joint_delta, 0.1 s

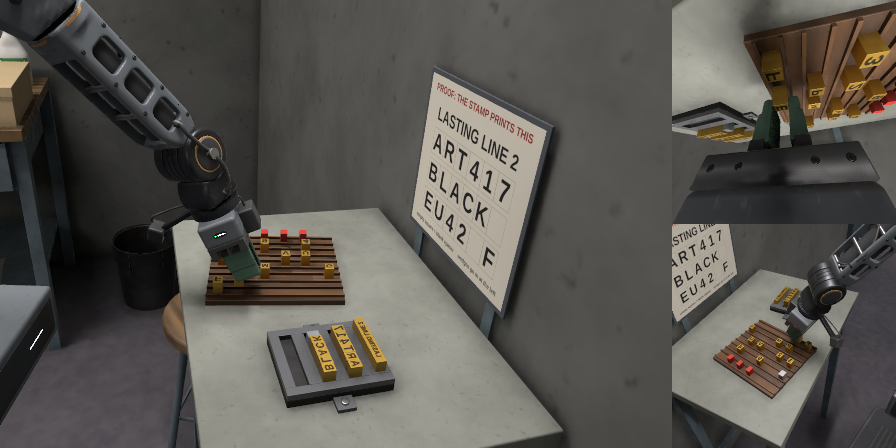R joints -31 19 121 -29 21 53, 461 201 917, 39 3 -92, -6 100 1, 15. Torso joints 477. Camera 512 -533 1369, 9 89 -45, 99 -6 8

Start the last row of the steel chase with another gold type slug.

R522476487619528291485
